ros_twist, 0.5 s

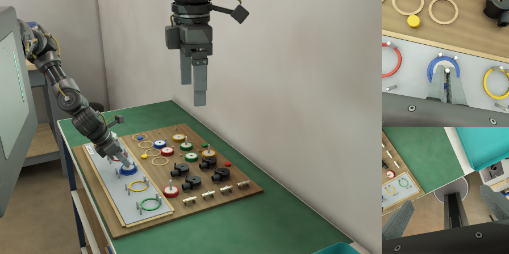R 456 -30 1308, 0 0 -100, 0 -100 0, 110. L 325 480 880, 51 13 -85, 25 -97 0, 6. Base. Camera 317 -689 1539, 18 89 -42, 98 -21 -1

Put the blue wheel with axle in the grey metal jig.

right_twist: {linear: {x: 0.000, y: 0.000, z: 0.000}, angular: {x: 0.00, y: 0.00, z: 0.00}}
right_gripper: {position: 0.110}
left_twist: {linear: {x: -0.001, y: 0.000, z: 0.000}, angular: {x: 0.00, y: 0.00, z: 0.00}}
left_gripper: {position: 0.022}
cmd_vel: {linear: {x: 0.000, y: 0.000}, angular: {z: 0.000}}
